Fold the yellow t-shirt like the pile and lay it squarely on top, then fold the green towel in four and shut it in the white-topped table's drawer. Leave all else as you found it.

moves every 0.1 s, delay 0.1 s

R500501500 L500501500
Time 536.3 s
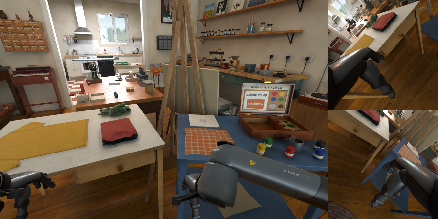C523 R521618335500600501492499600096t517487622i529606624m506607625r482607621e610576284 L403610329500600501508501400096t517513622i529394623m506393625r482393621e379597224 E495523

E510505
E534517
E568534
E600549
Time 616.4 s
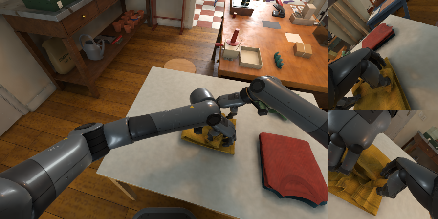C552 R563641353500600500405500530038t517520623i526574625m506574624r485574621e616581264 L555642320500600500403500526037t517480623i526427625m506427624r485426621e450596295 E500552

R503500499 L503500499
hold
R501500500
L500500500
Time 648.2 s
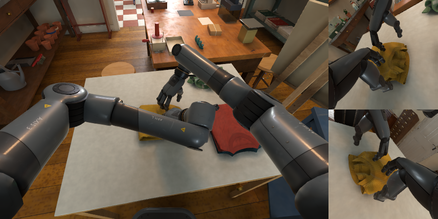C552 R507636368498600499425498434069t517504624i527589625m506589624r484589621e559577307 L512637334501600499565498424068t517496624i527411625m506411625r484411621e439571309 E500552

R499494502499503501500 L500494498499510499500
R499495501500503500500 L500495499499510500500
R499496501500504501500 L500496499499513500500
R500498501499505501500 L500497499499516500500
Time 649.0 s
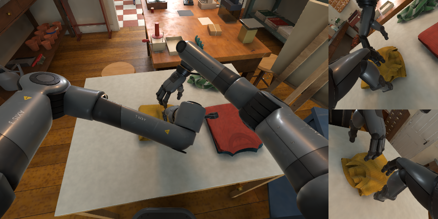C552 R506633369495600497416495446069t517504624i527589625m506589624r484589621e564578306 L513634333501600495528495404068t517496624i527411625m506411625r484411621e429564309 E500552

R499499500499505501500 L500497498498519500500
R499499501499506501500 L500498499499519500500
R499498501500506501500 L499498500499519500500
R499498500500506501500 L500499499499520500500e487489498
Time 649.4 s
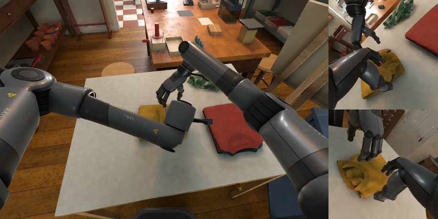C552 R506633369494600497412493453069t517504624i527589625m506589624r484589621e566579305 L513633332499600493499493400068t517496624i527411625m506411625r484411621e423560308 E500552

R499498500499506501500 L500499499499519500500
R500499500499505501500 L500499499498519500500
R499499501500505501500 L500498499498519499500
R499500500500506501500 L500499500498519499500
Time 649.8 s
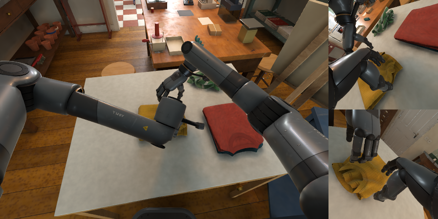C552 R505632369492600497409491460069t517504624i527589625m506589624r484589621e569580304 L512632332496600492470491405068t517496624i527411625m506411625r484411621e418556307 E500552

R499499499499506501500 L499499500499519500500e493488498
R500500499499505502500 L499500500499518500500
R500500500500504502500 L500500500499516501500
R500501499500505501500 L500501501499515501500
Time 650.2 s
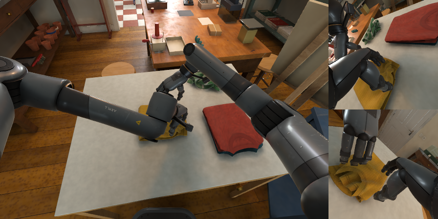C552 R505632369489599496406489468069t517504624i527589625m506589624r484589621e572582303 L512633332494599491445489417068t517496624i527411625m506411625r484411621e415552306 E500552

R499501499500505501500 L500500501499515501500
R499501498500504501500 L499501501499515501500
R499501497500504501500 L499502501499515501500
R499502497500504501500 L499502501499515501500
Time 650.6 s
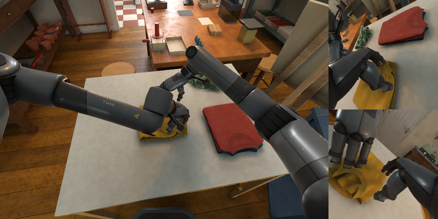C552 R505632369488599497404487474069t517504624i527589625m506589624r484589621e574584301 L512633332491599492430488430068t517496624i527411625m506411625r484411621e415549306 E500552

R499502497500504502500 L499502502499515501500
R500503497499505502500 L499502502499515501500
R500503497499505501500 L499503502499515501500e506487502
R500503497500504501500e508503495 L499503502499515501500
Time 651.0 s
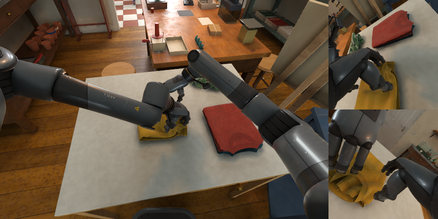C552 R504633367485599497403485481069t517504624i527589625m506589624r484589621e577587298 L511634333487599493415485450068t517496624i527411625m506411625r484411621e417544307 E500552

R500503497500504501500 L498503502499514501500
R499502497500504501500 L499502502500513501500
R499503496500503501500 L499503501500511501500
R500502497500502501500 L499501502499508500500
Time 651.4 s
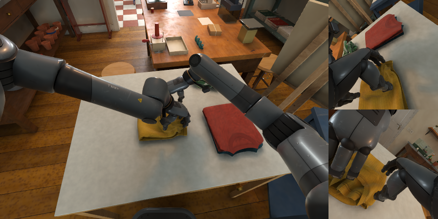C552 R504634366483599498402483487069t517504624i527589625m506589624r484589621e580588296 L511635334484599495406484469068t517496624i527411625m506411625r484411621e420540308 E500552

L499501502499505500500
R500501499500501500500 L500501500500503501500
hold
hold
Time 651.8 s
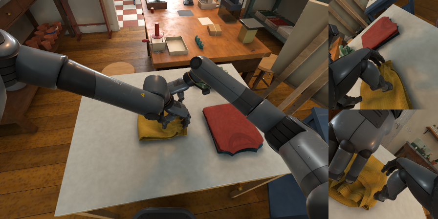C552 R504635365483598498402483489069t517504624i527589625m506589624r484589621e581589295 L510636335483598496405483475068t517496624i527411625m506411625r484411621e421539308 E500552

hold
R500502500 L499502500
R500505500 L499505499
R500508499 L498509499
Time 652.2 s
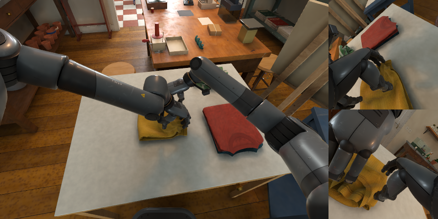C552 R504636366483598498402483489069t517504624i527589625m506589624r484589621e580589295 L510637335483598496405483475068t517496624i527411625m506411625r484411621e421540308 E500552

R500510498 L498511499
R500511498 L497512499
R500511499 L497511499
R500509499 L498509499
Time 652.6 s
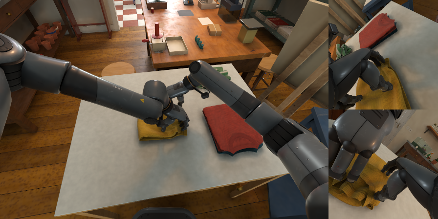C552 R504640365483598498402483489069t517504624i527589625m506589624r484589621e580590295 L509641334483598496405482475068t517496624i527411625m506411625r484411621e421542308 E500552

R500507499 L499506499
hold
hold
L500500500
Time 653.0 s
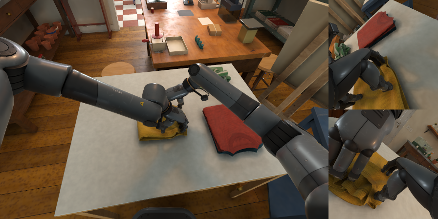C552 R504642365483599498402483489069t517504624i527589625m506589624r484589621e579591294 L509643334483598496405483475068t517496624i527411625m506411625r484411621e421544308 E500552

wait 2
R500500500
R499501500 L500501500
R499502500 L500502500
hold
R500502500 L499502500
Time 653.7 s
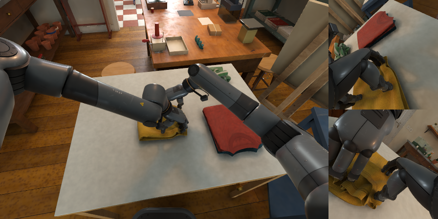C552 R504643365483599498402483489069t517504624i527589625m506589624r484589621e579591294 L509644334483598496405483475068t517496624i527411625m506411625r484411621e421545308 E500552

hold
R500502500 L500502499
R500502500 L500502500
L499502500
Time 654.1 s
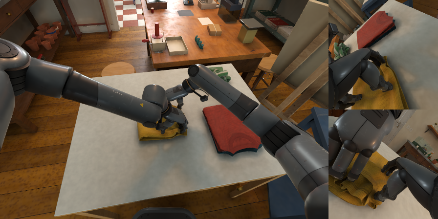C552 R504644365483599498402483489069t517504624i527589625m506589624r484589621e579592294 L509645334483598496405483475068t517496624i527411625m506411625r484411621e421545309 E500552

R500502500 L499502500
Lm500499500
R499502500 L500502499
hold
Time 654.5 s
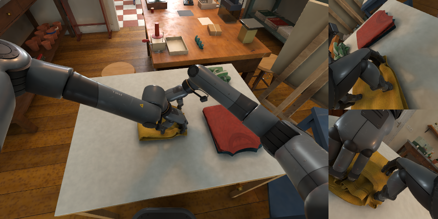C552 R504644365483599498402483489069t517504624i527589625m506589624r484589621e578592294 L509645334483599496405483475069t517496624i527411625m506410625r484411621e421546309 E500552

L500502500
R500501499
hold
Rt501500499
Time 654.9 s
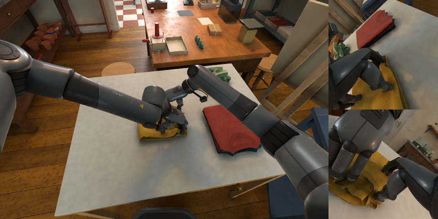C552 R504644365483599499402483489069t516504624i527589625m506589624r484589621e578592294 L509646334483599496405483475069t517496624i527411625m506410625r484411621e421546309 E500552

hold
Rt501500500
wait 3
Lm500501500
R500501501t501501500
L499501500
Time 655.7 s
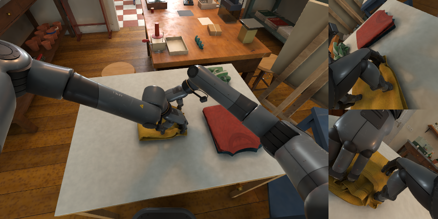C552 R504645365483599499402483489069t517504623i527589625m506589624r484589621e578592294 L509646334483599496405483475068t517496624i527411625m506411624r484411621e421546309 E500552

R500501502 L499501499
R499501503
R499501504 L500502499499500500500
R499502505 L500502498
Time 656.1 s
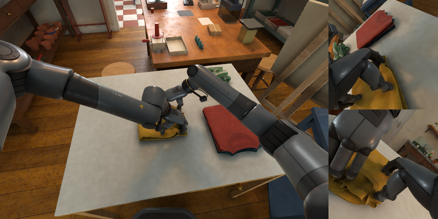C552 R504645366483599498402483489068t518505623i527589625m506589624r484589621e578592295 L508646334483599496405483475068t517496624i527411625m506411624r484411621e420546309 E500552

R499501506 Lm500499500
R499501507t499499500 L500501498m500499500
R499501507 L500502498
R499501507t498499500 L500502498
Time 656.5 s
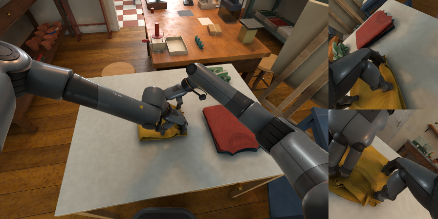C552 R503645369483599498402483489068t518505623i527589625m506589624r484589621e575590297 L509646333484599496405483475069t517496624i527411625m506411624r484411621e420547309 E500552

R499501507500500501500 L500501498
R500502507 L500501498
R500502506t498499500 L500502498m500500501
R499501505t497499501 L500502498
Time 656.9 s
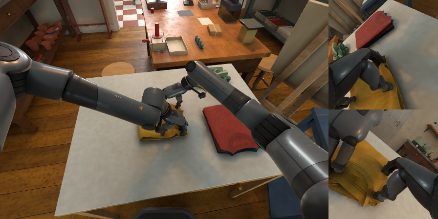C552 R503645371483599498402483489069t518504623i527589625m506589624r484589621e573589298 L509646332484599496405483475069t517496624i527411625m506410624r484411621e420547309 E500552

R499502505 L500501498
L500502498
R500502502t498497500i500499500
Rt499503500i500496500m500498500r501494500
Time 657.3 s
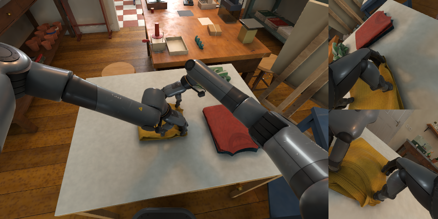C552 R503645373483599498402483489070t517503625i527589625m506589624r484589621e571588300 L509646332484599496405483475069t517496624i527411625m506411625r484411621e420547309 E500552

Rt500511500i499493500m500496500
Rt500518499i499490500m500495500
Rt500515499m500495500r500497500
R500501500i500493500m500494500r500495500
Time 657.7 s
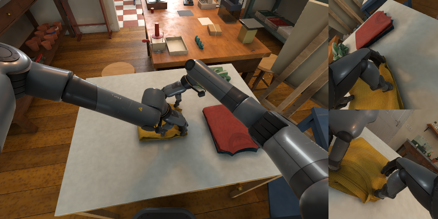C552 R503645373483599498402483489049t518517624i527580625m506584624r484583621e570588299 L509646332484599496405483475068t517496624i527411625m506411625r484411621e420547308 E500552

Rt499507499i499493500m500491500r501490500
Rt499504499r501490500 L500501499
R500498500500500499500t499501500i500496500m500494500r501491500 L500500499500501500500
R499496500500500498500i500497500m500495500r501493500 L500498499500501499500
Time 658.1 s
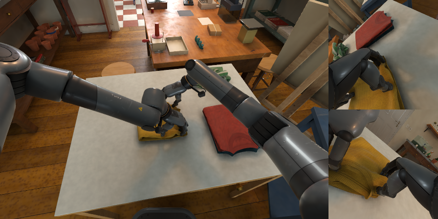C552 R503645373483599498402483489037t517522623i526573625m506576624r485573621e571588299 L509646332484599496405483475068t517496624i527411625m506411625r484411621e420547308 E500552

R500492500500500497500r500495500 L500494499500501497500
R500490499500500496500i500498500m500497500r500496500 L500491500501502496500
R501489499501500495500i500498500m500498500r500497500 L500490500501502496500
R501490498501500495500i500502500m500501500r500501500 L501490501501502495500
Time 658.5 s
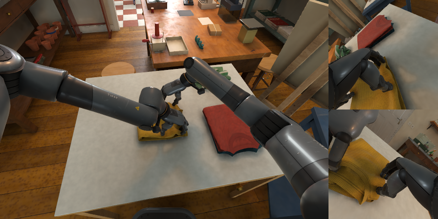C552 R503642372488599498401488489034t517521624i526571625m506572624r486567621e572587300 L509644332488599497403488477069t517496624i527411625m506410625r484411621e418546307 E500552

R502492497500500495500t500494500i501508500m500507500r499509500 L501491501501502495500
R503495496500500495500t500489500i501514500m500513500r499516500 L501493502501501495500
Rt500484500i502516500m500516500r499515500 L501496501
Rr499512500 L501499500
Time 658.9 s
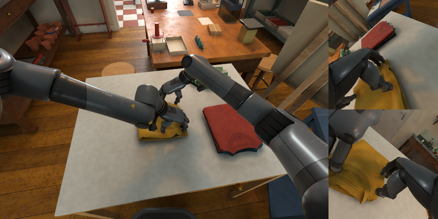C552 R504639371495600499401495489051t517514624i527580625m506580625r485578621e574586300 L509640332495600499402495479069t517496624i527411625m506410625r484411621e414545306 E500552

R500500500r499509500
hold
R500500500i500501500m500502500r500504500 Lt500501500i500499500m500499500r500499500
R501501499t500499500i500501500 L501500500
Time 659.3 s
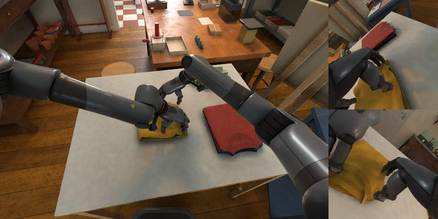C552 R504639371495600499401495489069t517504624i527589625m506589624r484589621e574586300 L510640332495600499402495479069t517496624i527411625m506410625r484411621e414545306 E500552

R501501498i500501500 L502501501
R502502497500500499500 L504502502500501499500
R502504496 L505503502
R501505496500499498500 L504504502501501499500
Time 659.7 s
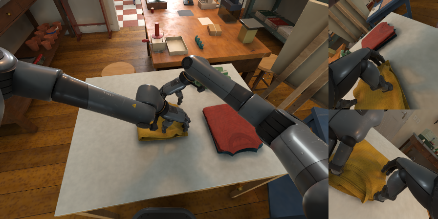C552 R505640370496600499401496489071t517503624i527590625m506590624r484590621e575587299 L511641333496600499402496480070t517497624i527410625m506410625r484410621e416546306 E500552

R501506497 L502505501501501498500
R500506497501499499500 L501506501
R501507498501500499500 L501507501500501499500
R501507499500500498500 L501507501500501499500
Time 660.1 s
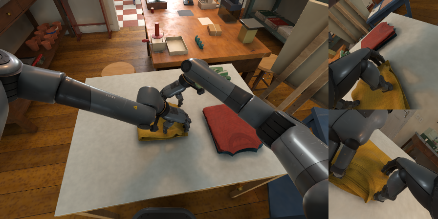C552 R505643369498600500401498488071t517503624i527590625m506590624r484590621e575587298 L512643334498600500402498481070t517497624i527410625m506410625r484410621e416548307 E500552

R501507499 L500507500500501498500
R499505499500499499500 L500505500
L499504500
R500501500
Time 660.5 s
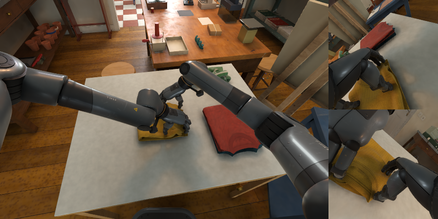C552 R505645368500600500401500487071t517503624i527590625m506590624r484590621e574588299 L512646334500600500402500482070t517497624i527410625m506410625r484410621e416550307 E500552

hold
hold
hold
R500501500 L500501500
R500502500i500501500 L500502500
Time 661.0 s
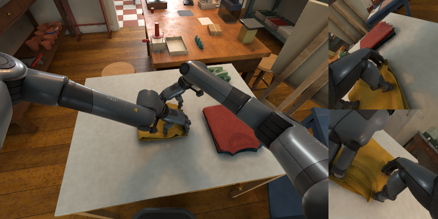C552 R505645369500600500401500487071t517503624i528590625m506591624r484590621e574588299 L512646334500600500402500482070t517497624i527410625m506410625r484410621e416551307 E500552

R500504500 L500503500
R500504500 L500504500
R500504499 L500504500
L500504500
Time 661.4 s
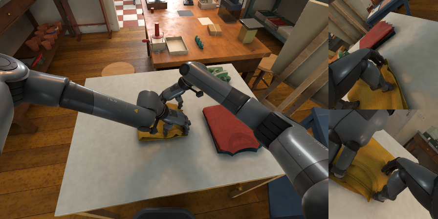C552 R505646369499600500401500487071t517503624i528590625m506591624r484590621e574588299 L512647334500600500402500482070t517497624i527410625m506410625r484410621e416552307 E500552

R500503500 L500504500m500500499
L500504500
R500503500
R500504500
hold
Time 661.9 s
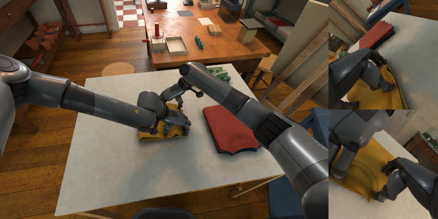C552 R505646369499600500401499487071t517503624i528590625m506590624r484590621e574588299 L512648334500600500402500482071t517498624i527410625m506410624r484410621e416552307 E500552

L499504500m500499501
R500504500m500500501 Lt501499500
hold
Ri500500501
R500505500
hold
Lt500498499
Ri500501499
hold
L500504500t501498500
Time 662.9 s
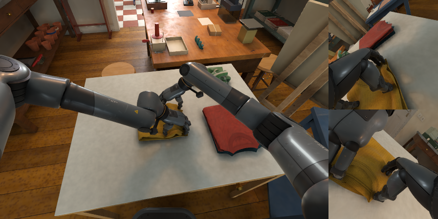C552 R505646369499600500401499487070t517503624i527589625m506590625r484590621e573588299 L512648334500600500402500482071t517497623i527410625m506410624r484410621e416552307 E500552

Rt500503500i500498500m500497500r500498500 Lt500494501i500504500m500503500r500503500
R499504500t500505500i499495500m500495500r500496500 L499504500t500492501i499506500m500505500r500505500
R498504500i499494500 L497504500m500505500
R498505500t500505500i499494500m500495500r500496500 L496504500i499505500m500505500r500505500
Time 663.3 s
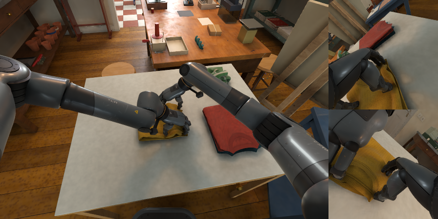C552 R505646369499600500401499487065t517506624i527587625m506587625r484587621e573588299 L512648334500600500402500482065t516494623i527415625m506412624r484413621e416553307 E500552

R499505500t500505500i499494500m500495500r500496500 L496504500i500505500m500505500r500505500
R499504500i499495500m500495500r500496500 L497505500t500495500i500505500m500505500r500505500
R499505500t500504500i499495500m500495500r500495500 L497505500i500505500m500505500r500505500
R499505500t500504500i500495500m500495500r500495500 L496504500t500495500i500505500m500505500r500505500
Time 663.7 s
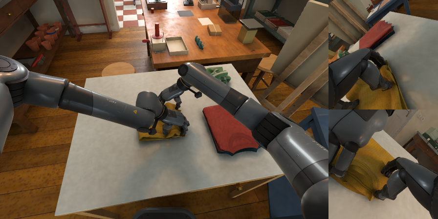C552 R503646369499600500401499487056t517510624i527582624m506582624r484583621e573589299 L511648334500600500402500482056t516491623i527420625m506416624r484419621e416552307 E500552

R499504500t500504500i500495500m500495500r500495500 L496504500i500505500m500505500r500505500
R499505500t500504500i500495500m500495500r500495499 L496505500t500495500i500505500m500505500r500505500
R499505500t500504500i500495500m500495500r500494499 L496504500t500495500i500505500m500505500r500505500
Rt500504500i500495500m500495500r500495500 L496504500t500495500i500505500r500505500
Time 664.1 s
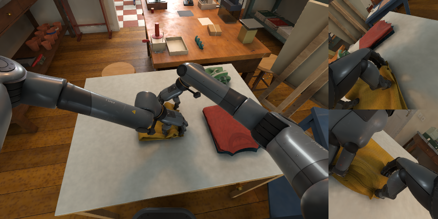C552 R502646369499600500401499487048t517514624i526579624m506578624r485577621e572589299 L510648334500600500402500482048t516487623i526425625m506420624r485424621e415552306 E500552

R499505501t500504500m500495500r500495500 L496505500t500495500i500505500m500505500r500505500
R499505501t500504500i500496500m500495500r500496500 L496505500i500505500r500505500
R499505500t500504500i500496500m500495500r500495500 L496504500t500496500i500505500m500504500r500505500
R499505500t500505500i500496500m500495500r500495500 L496504500t501496500i500505500m500504500r500505500
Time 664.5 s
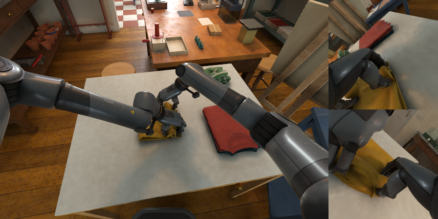C552 R501646368499600500401499487039t517518624i526574624m506573624r485571621e571589300 L509648334500600500402500482038t516482623i525432625m506424624r485431621e414552306 E500552

R499505501t500505500m500495500r500495500 L496505500t501496500i500505500m500504500r500505500
R499505501t500505500i500497500m500495500r500495500 L496505500t500496500i500505500m500504500r500505500
R499505500t499505500i500497501m500495500r500495500 L496504500t500496500i499505500m500505500r500505500
R499505500t499505500i500497501m500495500r500495500 L496504500t500496500i499506499r500505500
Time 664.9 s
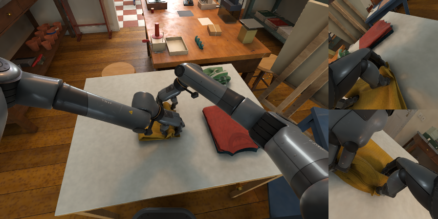C552 R500646368499600500401499487032t517522624i526570624m506569624r486566621e571589300 L508648334500600500402500482030t517479623i525437625m506427624r486436621e413551306 E500552

R499505501t500506499i500497500m500495500r500495500 L496505500t500496500i499506499m500505500r501506500
R499505501t500506500i500495500m500495500r500495500 L496504500t500496501i499506500m500505500r501506500
R499505501t500506500i500495500m500495500r500495500 L496504500m500505500r501506499
R499504501t500506500m500495500r500494500 L496505500t500495500i499506500m500505500r501507499
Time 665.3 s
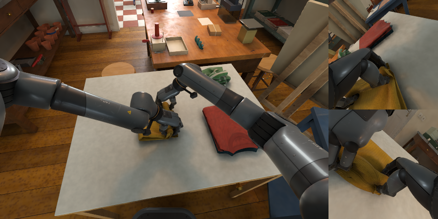C552 R499646368499600500401499487022t517526624i525565624m506564625r486559621e570589300 L506648333500600500402500482021t516475624i524442625m506432625r486442622e412551305 E500552

R499505501t500503499i500495500m500495500r501494500 L496505500t500494500i499508499m500505500r501507499
R498505501i500495500m500494500r501494500 L495505500t500493500i499509499m500505500
Ri500495500m500494500r501494499 L495505500t501498500i500504499m500506500r501507499
R500504501i499494500m500494500r501493499 Lm500506499
